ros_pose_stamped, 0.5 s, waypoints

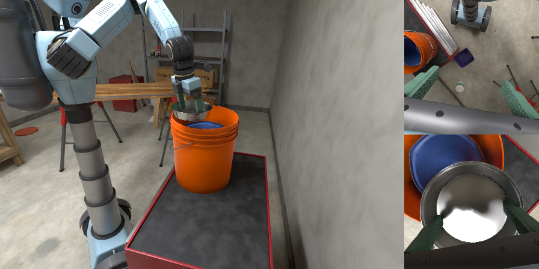R 355 -427 379, 19 1 -98, 8 -100 1, 106. L 290 80 759, 0 0 -100, 0 100 0, 110. Camera 26 -1038 628, 47 76 -45, 86 -52 3
right_pose: {position: {x: 0.3551, y: -0.4269, z: 0.3789}, orientation: {x: -0.994, y: -0.042, z: -0.097, w: 0.001}}
right_gripper: {position: 0.1061}
left_pose: {position: {x: 0.2897, y: 0.0797, z: 0.7588}, orientation: {x: 0.000, y: -1.000, z: 0.000, w: 0.000}}
left_gripper: {position: 0.1100}

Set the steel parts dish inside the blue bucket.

right_pose: {position: {x: 0.4063, y: -0.3969, z: 0.3799}, orientation: {x: -0.905, y: -0.413, z: -0.092, w: 0.041}}
right_gripper: {position: 0.1099}
left_pose: {position: {x: 0.2895, y: 0.0799, z: 0.7589}, orientation: {x: 0.000, y: -1.000, z: 0.000, w: 0.000}}
